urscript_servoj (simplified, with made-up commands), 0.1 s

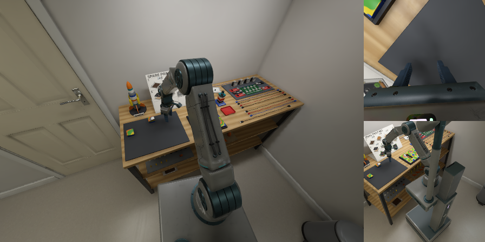R joints -7 39 8 96 -7 45 -42, 592 113 84, 0 0 -100, -86 51 0, 55. Torso joints 566. Base. Camera 0 135 715, 64 -13 -75, -19 -98 0
servoj([-0.1142, 0.6873, 0.1349, 1.6714, -0.1226, 0.7913, -0.7257])
rq_move(127)
set_torso([0.566])
set_base([0.000, 0.000, 0.0000])

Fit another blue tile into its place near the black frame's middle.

servoj([-0.2689, 0.7130, 0.0848, 1.6344, -0.0791, 0.7985, -0.4417])
set_base([0.000, 0.000, -0.0003])
